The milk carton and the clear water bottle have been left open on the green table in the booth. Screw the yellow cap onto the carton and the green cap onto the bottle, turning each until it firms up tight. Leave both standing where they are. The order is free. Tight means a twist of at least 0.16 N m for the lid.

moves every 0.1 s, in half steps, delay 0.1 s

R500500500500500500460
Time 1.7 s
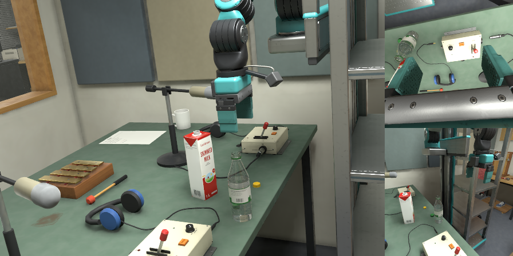C517 R517573484500600500457500410094e544470535

R496510509500498500460
R493528523500492500467
R489544548500484500500
R489552571500478500500
R489548591500472500500
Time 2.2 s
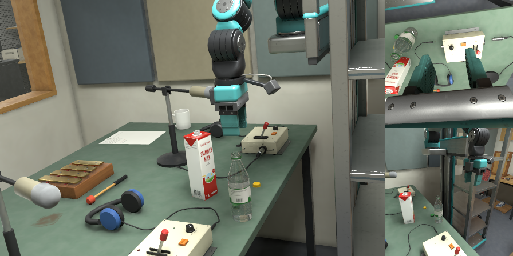C517 R516581493500600500467500406048e541471536

R493542609500466500500
R500532618500462500500
R506526623500460500500
R511524623500458500500
R514526620500456500500
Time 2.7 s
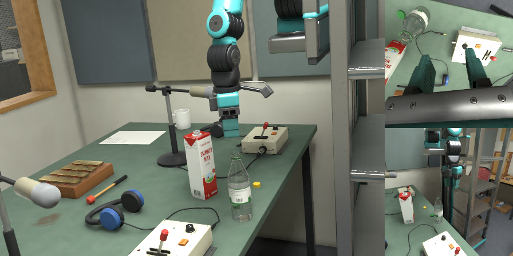C517 R516590524500600499501499400048e533466545

R519530618502454501500
R523534615502454501500
R525540614502452501500
R525548614500450500500
R528554608500452500500
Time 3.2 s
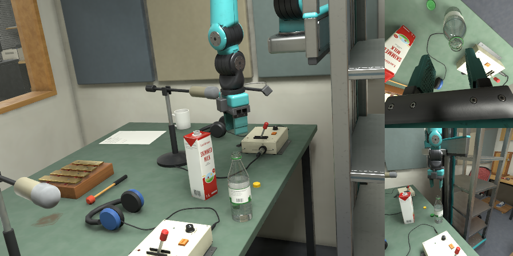C517 R522600554500600500543500410048e520472553

R530560607500452500500
R531566601502452501500
R530572592502454501500
R529580589500456500500
R528588585500456500500
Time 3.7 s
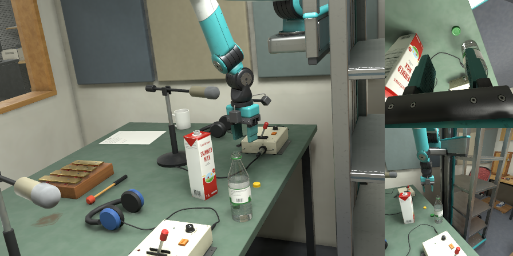C517 R530618581500600500576500435048e500497568

R528596576500458500500
R527602567502460501500
R521600554502466501500
R515592538500472500500
R509576525500480500500
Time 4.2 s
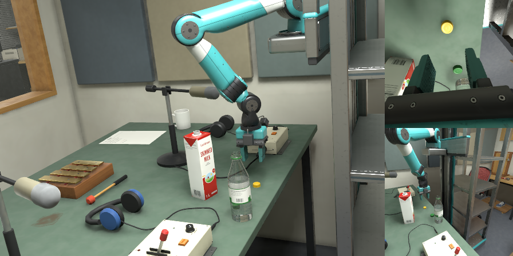C517 R536642596500600500592500462048e494524588

R504556510500486500500
R501532503
R499512502
hold
hold
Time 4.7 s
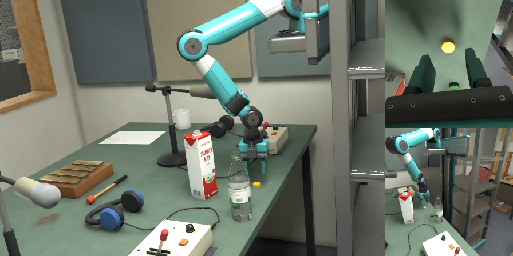C517 R537652598500600500595500470048e495536595

hold
R500504500
R499520497
R499538497
R499546497
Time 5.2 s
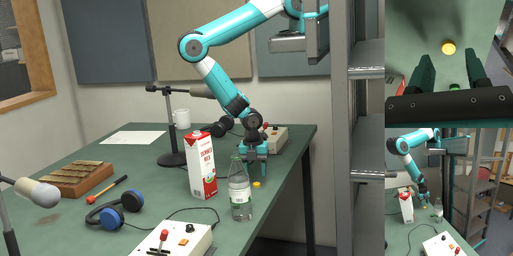C517 R537656598500600500595500470048e496540595

R499546497
R499534497
R500522500
R500510500
hold
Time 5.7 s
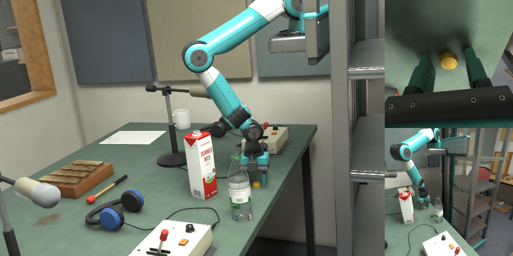C517 R537664598500600500595500470048e499546594

R500500500
hold
R500500500500500500460
R500500500500500500460
R500500500500500500460
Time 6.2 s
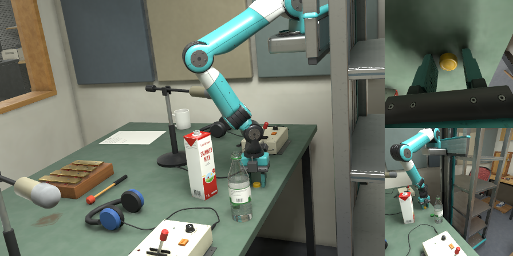C517 R537664598500600500595500470026e499546594

hold
R500496500500498500500
R500478500500496500500
R498454499502492501500
R496428499502482501500
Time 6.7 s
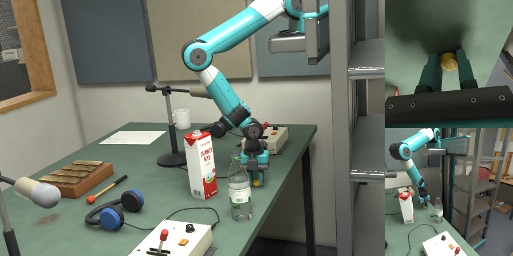C517 R537660598500600500596500473026e497542593

R493410497500474500500
R488396493500466500500
R480390490500460500500
R472386489500456500500
R466388488501454498500
